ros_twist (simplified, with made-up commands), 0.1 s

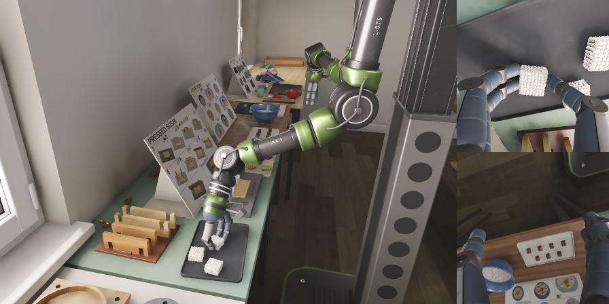R 195 -542 1009, 0 0 -100, 16 99 0, 126, tips 0 -75 146, 12 74 147, -12 74 147. L 417 343 814, 0 0 -100, 27 96 0, 31, tips 0 25 145, 12 -24 146, -12 -24 146. Base. Camera 198 1061 1428, 23 -88 -41, -97 -25 0

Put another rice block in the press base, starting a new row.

right_twist: {linear: {x: 0.000, y: 0.000, z: 0.000}, angular: {x: 0.00, y: 0.00, z: 0.00}}
right_gripper: {position: 0.126}
right_thumb: {thumb_x: 0.000, thumb_y: 0.000, thumb_z: 0.000}
right_index: {index_x: 0.000, index_y: 0.000, index_z: 0.000}
right_middle: {middle_x: 0.000, middle_y: 0.000, middle_z: 0.000}
left_twist: {linear: {x: 0.002, y: 0.003, z: 0.109}, angular: {x: 0.00, y: 0.00, z: 0.00}}
left_gripper: {position: 0.016}
left_thumb: {thumb_x: 0.000, thumb_y: 0.000, thumb_z: 0.000}
left_index: {index_x: 0.000, index_y: 0.000, index_z: 0.000}
left_middle: {middle_x: 0.000, middle_y: 0.000, middle_z: 0.000}
cmd_vel: {linear: {x: 0.000, y: 0.000}, angular: {z: 0.00}}
